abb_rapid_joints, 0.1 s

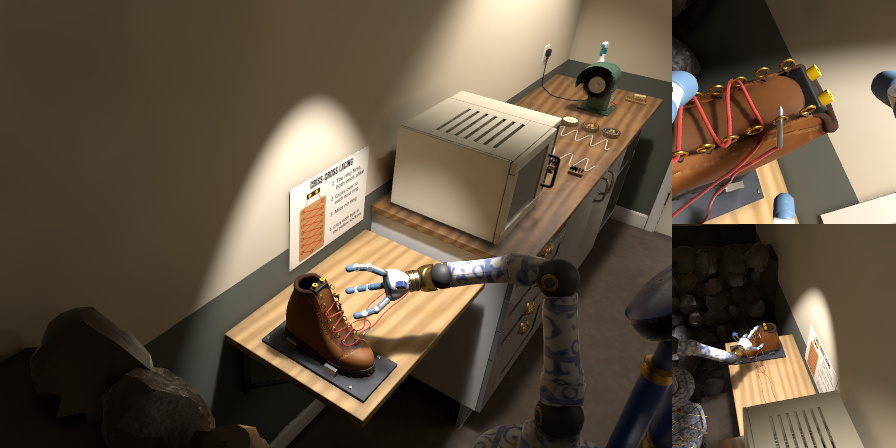R joints 58 22 42 107 92 51 -59, 640 -14 1013, 77 62 -13, 62 -69 37, 126, tips 0 -71 149, 62 35 149, -62 36 148. Torso joints 329. Base. Camera 121 1125 2038, 38 -75 -54, -87 -48 5
MoveAbsJ [58.2,21.9,42.0,107.3,91.8,51.0,-58.9], vmax, fine, tool0;
g_MoveTo 126.2;
Set_thumb [0.0,-70.6,149.2];
Set_index [61.7,35.5,148.6];
Set_middle [-62.0,35.7,148.1];
Set_torso [328.7];
Set_base [0.0,0.0,0.0];

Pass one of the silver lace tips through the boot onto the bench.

g_MoveTo 105.8;
Set_thumb [0.0,-55.9,152.5];
Set_index [51.8,29.6,151.0];
Set_middle [-52.2,29.8,150.6];
Set_base [0.1,-0.1,0.0];
